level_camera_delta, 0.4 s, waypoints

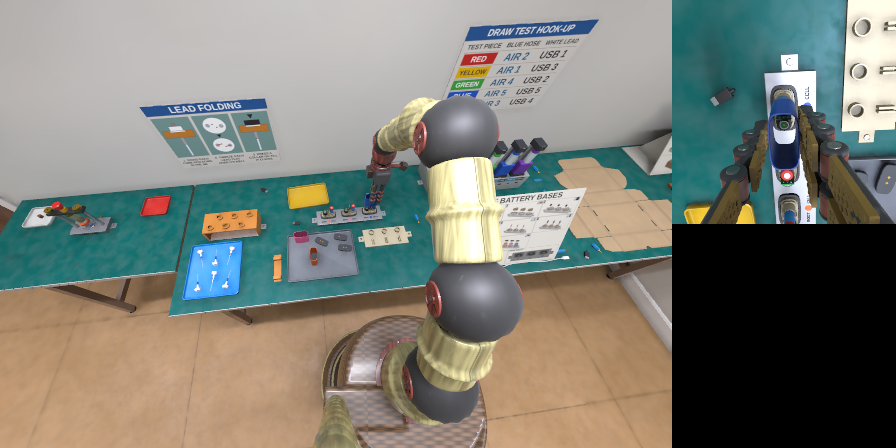R 154 805 605, 0 100 1, 11 1 -99, 27. Base. Camera 930, 0 86 51, 100 0 0

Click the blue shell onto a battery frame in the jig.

R500528501500500500493 B500500500
